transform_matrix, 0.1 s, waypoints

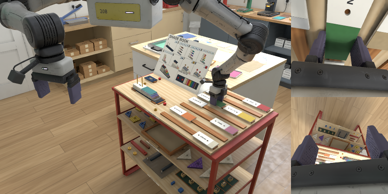R 594 57 438, 0 0 -100, 0 -100 0, 94. L -187 445 32, 1 0 -100, -85 53 -1, 49. Base. Camera 1046 479 757, -81 -31 -51, -34 94 -3
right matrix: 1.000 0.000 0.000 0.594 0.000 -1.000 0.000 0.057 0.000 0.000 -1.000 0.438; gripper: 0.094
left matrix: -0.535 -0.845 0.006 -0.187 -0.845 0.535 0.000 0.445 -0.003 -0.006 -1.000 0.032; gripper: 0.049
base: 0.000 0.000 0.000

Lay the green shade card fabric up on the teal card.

left matrix: -0.533 -0.846 0.004 -0.187 -0.846 0.533 -0.004 0.445 0.001 -0.006 -1.000 0.072; gripper: 0.039
